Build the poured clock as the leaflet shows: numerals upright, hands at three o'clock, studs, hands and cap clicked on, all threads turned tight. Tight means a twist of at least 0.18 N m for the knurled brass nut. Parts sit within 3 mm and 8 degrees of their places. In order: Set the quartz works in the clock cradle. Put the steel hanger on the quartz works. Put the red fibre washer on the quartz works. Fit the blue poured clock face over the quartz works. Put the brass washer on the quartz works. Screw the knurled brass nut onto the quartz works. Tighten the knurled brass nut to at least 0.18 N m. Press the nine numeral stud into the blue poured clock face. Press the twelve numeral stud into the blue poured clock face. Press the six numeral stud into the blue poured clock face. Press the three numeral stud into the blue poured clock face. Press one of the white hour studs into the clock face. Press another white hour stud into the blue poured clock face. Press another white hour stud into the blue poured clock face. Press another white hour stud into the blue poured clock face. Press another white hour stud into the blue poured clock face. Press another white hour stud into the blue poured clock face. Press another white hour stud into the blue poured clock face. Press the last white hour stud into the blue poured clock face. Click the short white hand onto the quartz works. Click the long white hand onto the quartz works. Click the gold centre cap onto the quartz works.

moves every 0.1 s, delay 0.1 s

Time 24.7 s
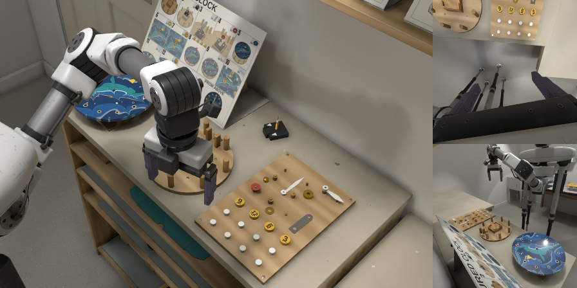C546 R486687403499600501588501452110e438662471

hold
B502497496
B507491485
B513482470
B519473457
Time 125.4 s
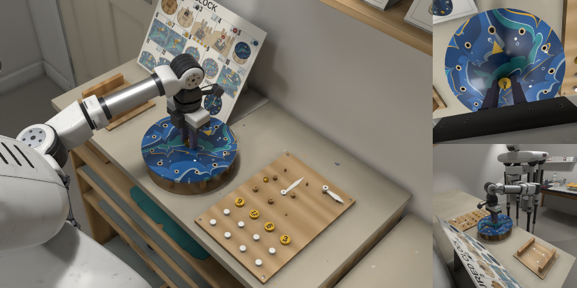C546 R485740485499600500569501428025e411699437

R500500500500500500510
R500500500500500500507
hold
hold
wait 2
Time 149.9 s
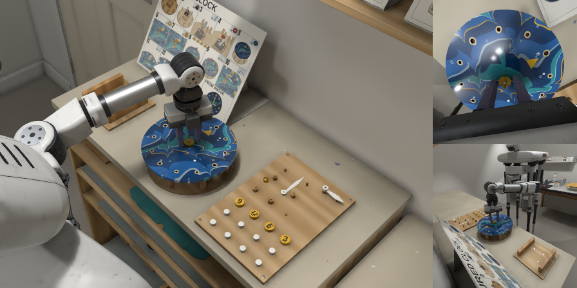C546 R485737485499600500594501535035e411695437

R509462490e505466495
R521476475
R533498461
R539512456
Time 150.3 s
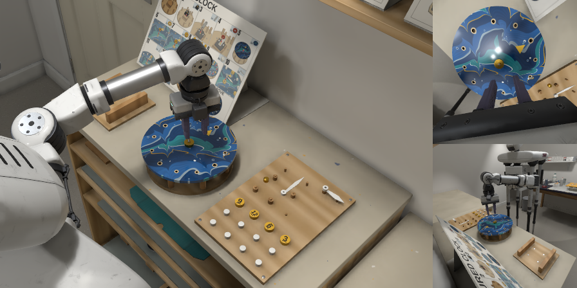C546 R494728475499600500594501535035e414685436

R539516455
R538520455
R536525457
R531531463499500499500
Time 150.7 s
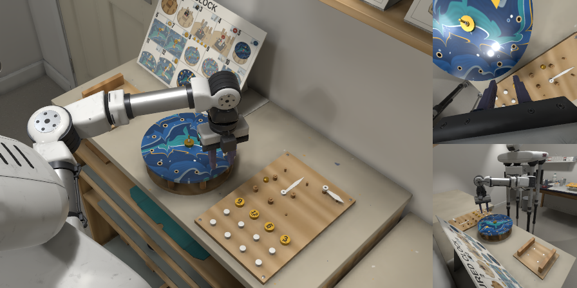C546 R512738454499600500594501535035e422687439

R525534470
R516528482
R508520491
R502510497
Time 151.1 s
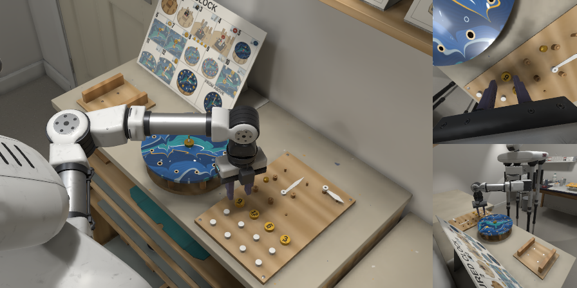C546 R517748447499600500593501536035e428692441

R501503499
hold
hold
R500507501
R501514501
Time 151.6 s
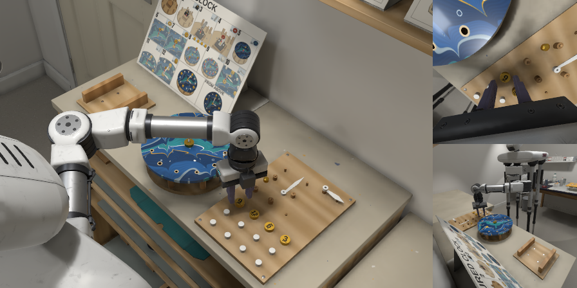C546 R518750447500600500593500535035e428693442

R501514500
R500510500501500501476
R500505500
R500502500500500500500
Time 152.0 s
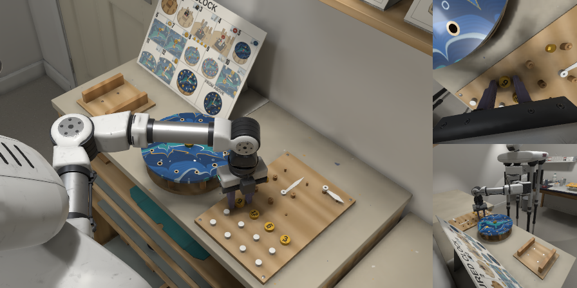C546 R518755447499600500594501535035e429695442

hold
hold
hold
R500498500
R500490500
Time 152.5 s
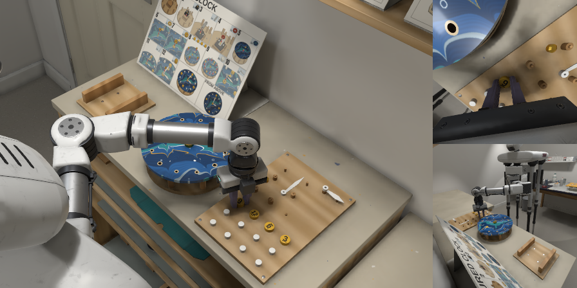C546 R518755447499600500594501535022e428695442

R498480502500501500500
R491469511500503500500
R482462521500505500500
R472461531500506500500
